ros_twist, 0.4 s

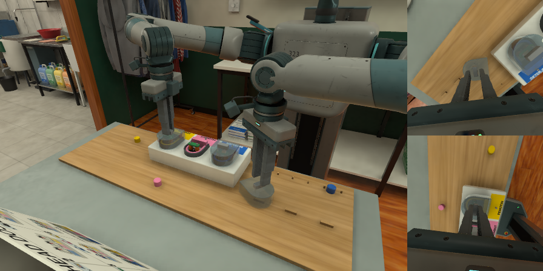R 511 -299 970, 0 0 -100, -99 -12 0, 12. L 518 20 936, 0 0 -100, -51 -86 0, 25. Camera 971 186 1327, -69 -52 -50, -59 81 -3

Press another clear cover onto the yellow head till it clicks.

right_twist: {linear: {x: -0.001, y: 0.000, z: -0.005}, angular: {x: 0.00, y: 0.00, z: 0.00}}
right_gripper: {position: 0.027}
left_twist: {linear: {x: 0.000, y: -0.002, z: -0.014}, angular: {x: 0.00, y: 0.00, z: 0.00}}
left_gripper: {position: 0.025}
